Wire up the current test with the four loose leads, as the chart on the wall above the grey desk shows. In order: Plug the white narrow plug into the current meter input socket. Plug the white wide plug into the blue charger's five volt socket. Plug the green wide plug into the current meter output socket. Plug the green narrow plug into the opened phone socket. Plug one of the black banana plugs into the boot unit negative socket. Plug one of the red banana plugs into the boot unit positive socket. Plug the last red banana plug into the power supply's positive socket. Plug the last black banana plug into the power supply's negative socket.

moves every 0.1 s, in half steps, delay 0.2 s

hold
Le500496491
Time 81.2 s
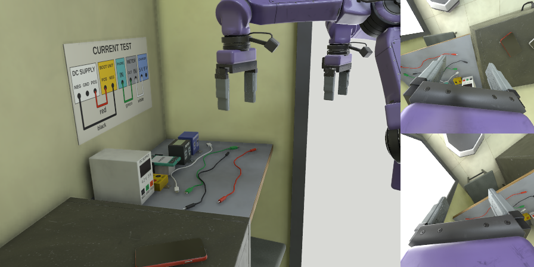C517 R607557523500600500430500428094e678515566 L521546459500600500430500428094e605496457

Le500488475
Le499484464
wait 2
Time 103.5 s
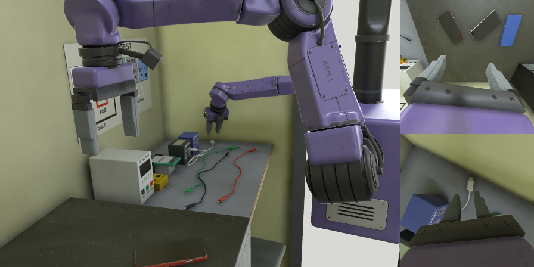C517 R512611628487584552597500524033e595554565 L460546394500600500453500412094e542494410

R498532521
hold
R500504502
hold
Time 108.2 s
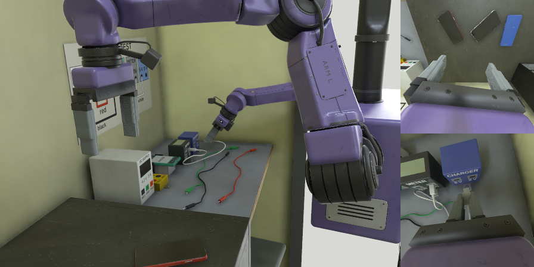C517 R505613601442580518531501595017e617557568 L460546394500600500453500412094e542494410

R469510486
R470506494502500500500
R475504499
R482502504
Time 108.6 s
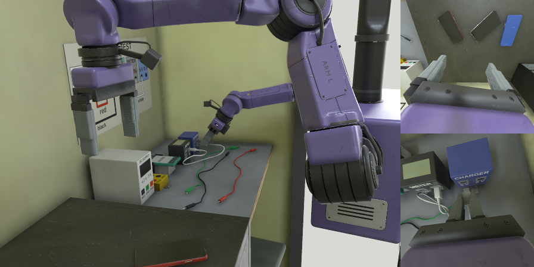C517 R501615598443580518531500595017e613557568 L460546393500600500453500412094e542494410

R486500503
R489498504
R488498502
R490500502
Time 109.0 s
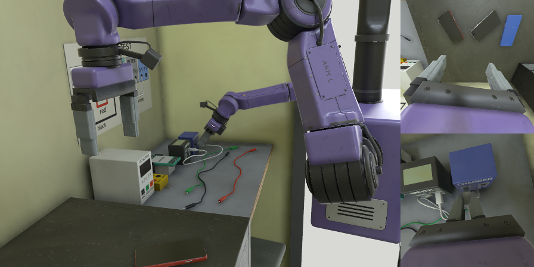C517 R497615599443580519531500595017e609557568 L460546393500600500453500412094e542494410

hold
hold
R493502504
hold
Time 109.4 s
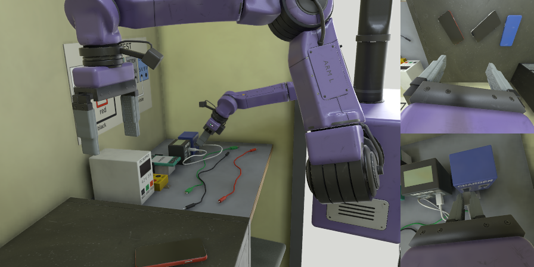C517 R497615599443580519531500595017e608557568 L460546393500600500453500412094e542494410

hold
R489502504
R485502505500500502500
R481502506501500504500
R477502507
R473502510
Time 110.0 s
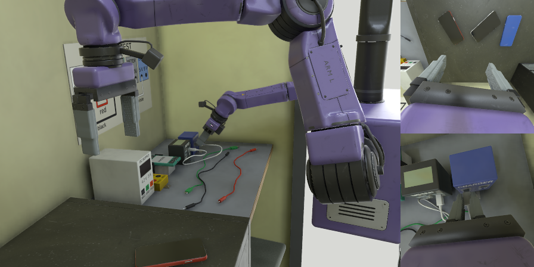C517 R496615599443580518531500595017e607557568 L461546393500600500453500412094e542494410

R469502510503500505500
R466502511504500507500
R462502512
R462502512 L489506504
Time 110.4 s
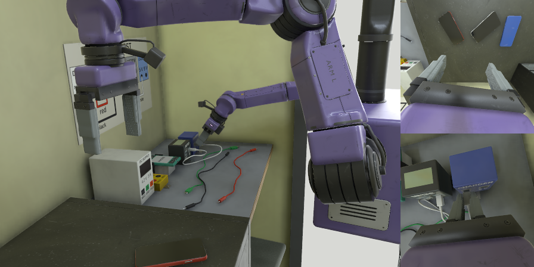C517 R496615599443580518531500595017e606557568 L461545393500600500453500412094e542494410

hold
L486506503
hold
hold
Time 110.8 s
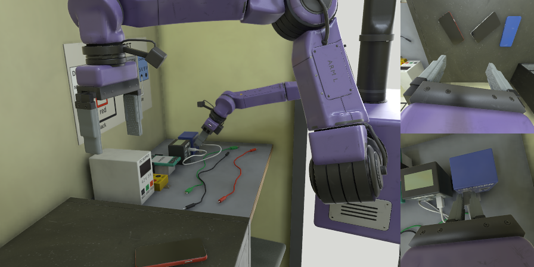C517 R495615599443580518531500595017e604557568 L462545393499600500453500412094e542494410

R483500506503500505500
R496500501502500502510
R500500500502500502509 L487506507
hold
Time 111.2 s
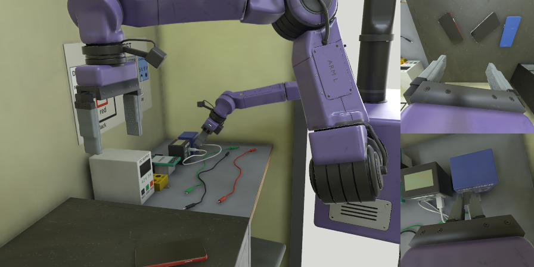C517 R495615599443580518531500595017e605557568 L462545393499600500453500412094e542494410

R504502501500502502500 L500500502
R507496503
R516476501498506500500e519500502 L501498504
R524456497500512498500
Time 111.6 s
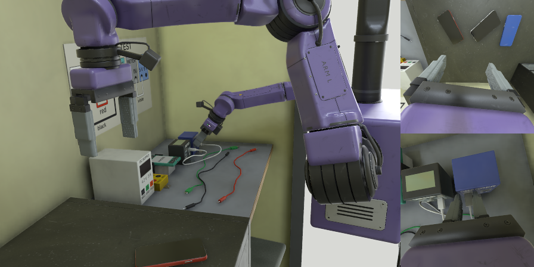C517 R494615599443580519531500595026e606557568 L460546393500600500453500412094e542494410

R524446497496532493500
R525452503493554487506
R528466508490570484500 L501502496
R536478515490578484500 L499502496
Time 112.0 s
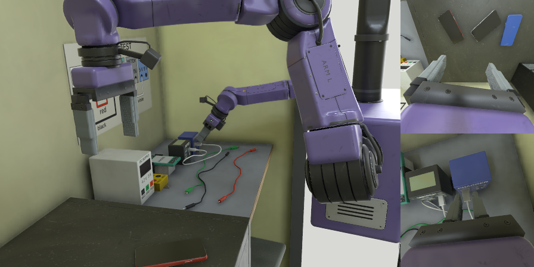C517 R498610599446581523539500592026e609556568 L460546394500600500453500412094e542494410

R545488521489580484500
R554492522485580487500
R555496521483580489500
R555498519482580492500
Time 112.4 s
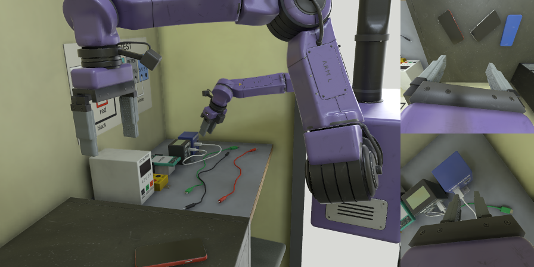C517 R504605601467587537574500567032e605550567 L460546393500600500453500412094e542494410

R555500517482580492500
R552500516480580494500 L500500500
R552502514481580498500
R550504514482578500500
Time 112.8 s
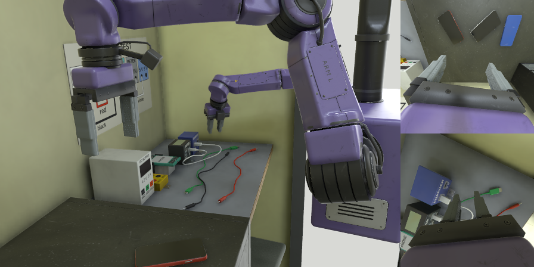C517 R515604605493593536598500518032e600547565 L460546393500600500453500412094e542494410

R550506512482578502500
R548510513480578504500
R545516511481578508500
R541522510484578510500
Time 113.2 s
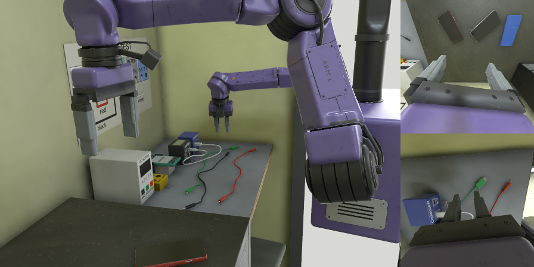C517 R524605608508597524595500470032e598547565 L460546393500600500453500412094e542494410

R535528509486578511500
R526532507486576513500
R517536503488570513500
R508536500490562512500
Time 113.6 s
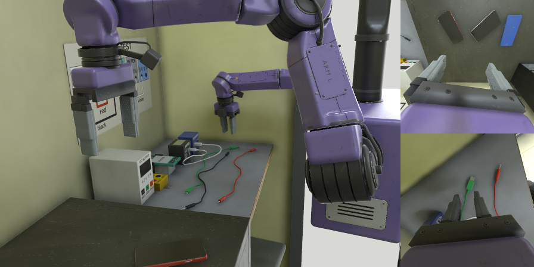C517 R531609610510599510570500429032e600551566 L460546393500600500453500412094e542494410

R502538500494546509500
R500538500497532507500
R500526500499518504500
hold
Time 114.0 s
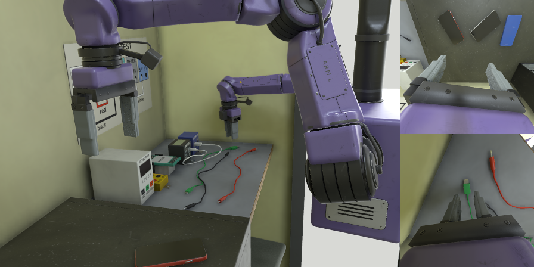C517 R532616610505600501541499409032e602555567 L460546393500600500453500412094e542494410

hold
R500500498
hold
R500502500
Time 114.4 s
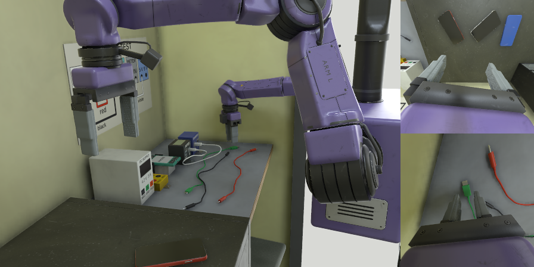C517 R532618610504600501536500407032e603555567 L460546393500600500453500412094e542494410

R500510500
R502518502500498500500
R502524502
R502528502
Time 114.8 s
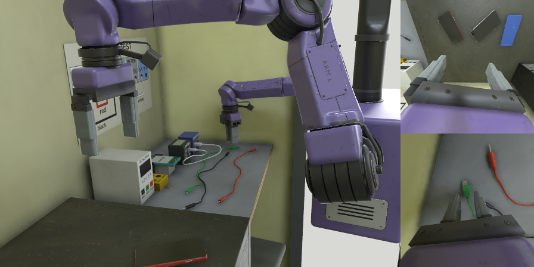C517 R532620610504600501536500407032e603556567 L460546393500600500453500412094e542494410

R502528502
R502526500
R500520500
R500516500
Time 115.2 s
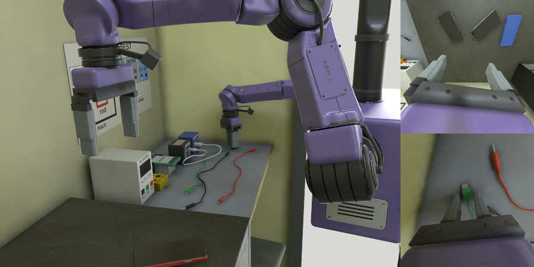C517 R533625610504600501536499407032e602558567 L460546393500600500453500412094e542494410

R500510500
R500506500
hold
hold
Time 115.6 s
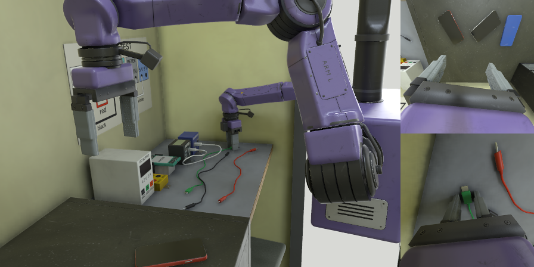C517 R533627610504600501536499407032e602559567 L460546393500600500453500412094e542494410

R500500500500500502468
hold
hold
hold
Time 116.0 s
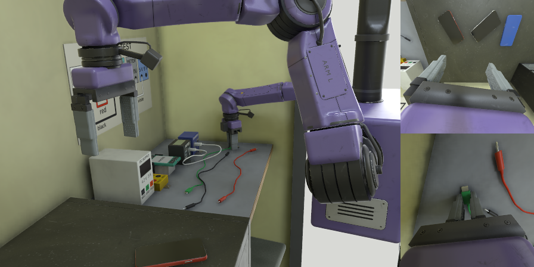C517 R533627610503600501537500407018e602559567 L460546393500600500453500412094e542494410

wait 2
R500478488500492500500
R496460472500480500500
R493454446500458500500
R490466424500438498500e531488502
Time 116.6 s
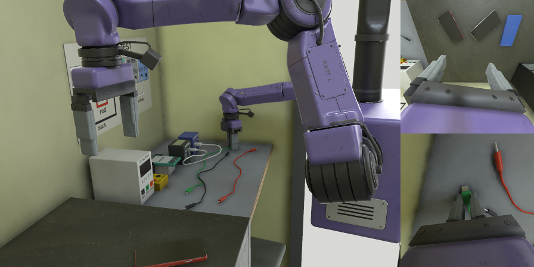C517 R533626609503600501539500408018e603559567 L460546394500600500453500412094e542494410

R489480406500424498500
R488484402500418498500
R487474407498416500500
R487460417498416500500
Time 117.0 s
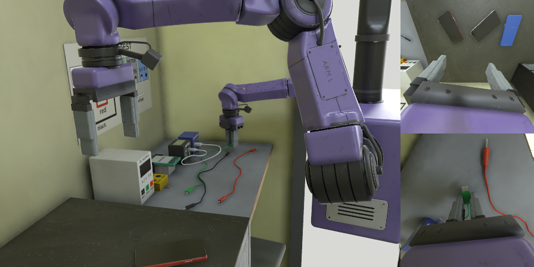C517 R531620596503600503570500429018e608556568 L460546393500600500453500412094e542494410

R480440445498416500500
R469428478498416500500
R444438506498416500500
R422458520500416500500
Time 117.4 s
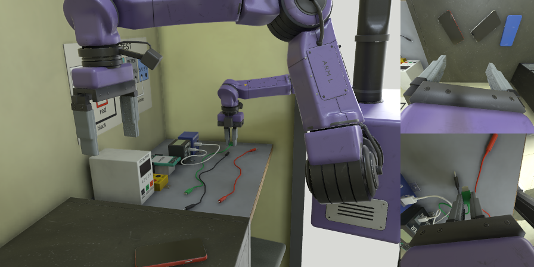C517 R527610583500600503598500479018e610551568 L460546393500600500453500412094e542494410

R407482523500416500500
R402494518500416500500
R405500495500416500500
R414500469502416502500
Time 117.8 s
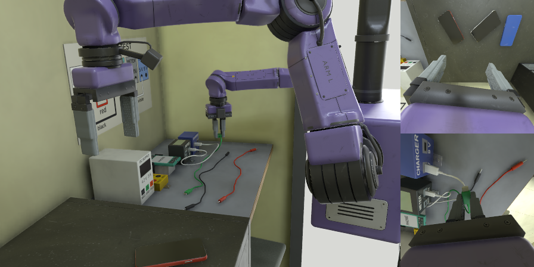C517 R513605586500600502595500530018e594547564 L460546394500600500453500412094e542494410

R432502440502416502500
R451508422500418502500
R468522425498424502500
R479538439498432500500
